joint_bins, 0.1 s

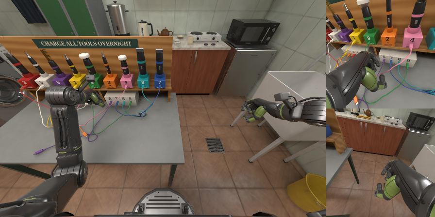R joints -9 127 -23 119 50 0 103, 439 -373 166, 16 43 -89, 96 -26 4, 16, tips 17 25 107, 17 69 108, 7 43 74, -10 40 66, -21 39 59. L joints 29 21 9 113 18 -98 43, 537 323 158, 28 -34 -90, -81 -59 -3, 16, tips 17 -25 106, 17 -69 108, 6 -43 74, -10 -41 65, -21 -39 59. Torso joints 386. Base. Head 0 46. Camera 102 -1 556, 70 0 -72, 0 -100 0

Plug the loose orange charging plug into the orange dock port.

128 128 128 128 128 128 128 42 128 128 128 128 128 128 128 128 128 128 128 128 128 128 128 126 133 135 123 145 131 113 43 128 128 128 128 128 128 128 128 128 128 128 128 128 128 128 128 128 128 128 128 128
